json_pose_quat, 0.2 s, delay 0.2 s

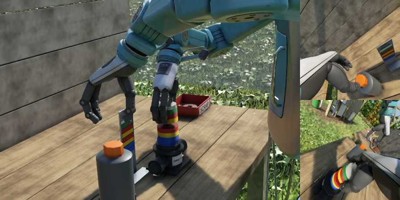R 411 5 146, 0 2 -100, 25 97 2, 49, tips 15 13 124, 21 77 125, 4 77 125. L 493 232 224, 0 0 -100, -99 14 0, 52, tips 15 -13 124, 21 -80 126, 4 -80 125. Base. Camera 264 1024 509, 17 -94 -30, -98 -17 -5
{"right": {"position": [0.411, 0.005, 0.146], "rotation": [0.001, 0.126, 0.992, 0.008], "gripper": 0.049, "thumb": [0.015, 0.013, 0.124], "index": [0.021, 0.077, 0.125], "middle": [0.004, 0.077, 0.125]}, "left": {"position": [0.493, 0.232, 0.224], "rotation": [0.001, -0.657, 0.754, 0.001], "gripper": 0.052, "thumb": [0.015, -0.013, 0.124], "index": [0.021, -0.080, 0.126], "middle": [0.004, -0.080, 0.125]}, "base": [0.000, 0.000, 0.000]}

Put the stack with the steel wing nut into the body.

{"right": {"position": [0.411, 0.004, 0.133], "gripper": 0.035, "thumb": [0.015, 0.022, 0.123], "index": [0.021, 0.072, 0.124], "middle": [0.004, 0.073, 0.125]}}
